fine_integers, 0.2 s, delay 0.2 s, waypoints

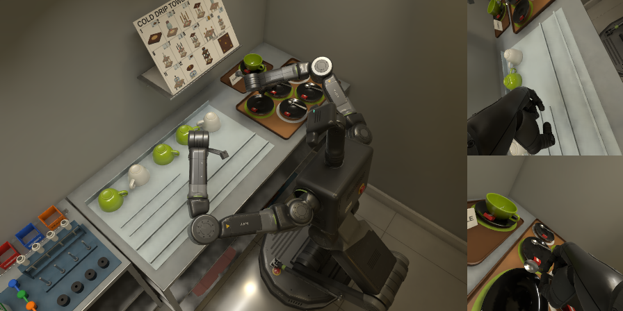R 588 -321 86, -1 -22 -98, -2 -98 22, 0, tips 17 37 106, 19 52 107, 7 44 68, -10 41 61, -21 40 55. L 494 287 157, 1 49 -87, -40 80 44, 13, tips 17 -27 107, 17 -67 108, 6 -43 74, -10 -40 66, -21 -39 60. Base. Camera -79 754 1284, 37 -45 -81, -77 -64 0
58800,-32127,8568,29237,-351,-84,0,1749,3694,10644,1915,5226,10704,652,4357,6837,-965,4108,6095,-2129,4024,5535,49352,28747,15670,-5891,28786,7439,1327,1693,-2698,10653,1718,-6731,10778,649,-4318,7436,-962,-4006,6615,-2150,-3897,5966,0,0,0

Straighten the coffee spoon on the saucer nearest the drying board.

59332,-32601,2460,29228,-356,-110,0,1772,3908,10501,1887,5169,10645,642,4351,6869,-978,4024,6206,-2137,4000,5563,49397,28708,15638,-5887,28780,7467,1382,1671,-2709,10581,1701,-6723,10770,568,-4322,7412,-968,-4009,6589,-2132,-3894,5971,-2,-44,1
